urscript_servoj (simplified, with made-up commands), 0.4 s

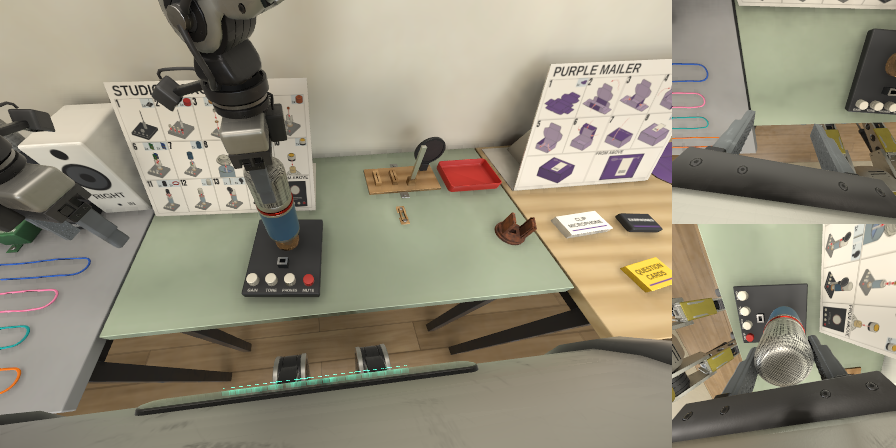R joints 131 -9 -127 86 -38 61 151, 392 76 217, 0 1 -100, 100 8 0, 63. L joints 112 83 -107 125 95 -93 27, 330 340 191, 0 0 -100, -26 -97 0, 76. Torso joints 374. Base. Head -6 55. Camera 112 -8 477, 57 -6 -82, -11 -99 0
right: servoj([2.2923, -0.1606, -2.2109, 1.4971, -0.6589, 1.0578, 2.6408])
right: rq_move(108)
left: servoj([1.9587, 1.4566, -1.8609, 2.1888, 1.6575, -1.6224, 0.4637])
left: rq_move(80)
set_torso([0.374])
set_base([0.000, 0.000, 0.0000])
set_head([-0.1052, 0.9599])

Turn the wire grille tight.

right: servoj([2.2588, -0.1378, -2.1735, 1.4951, -0.7160, 1.0855, 2.4507])
right: rq_move(85)
left: servoj([1.9587, 1.4554, -1.8610, 2.1880, 1.6578, -1.6224, 0.4641])
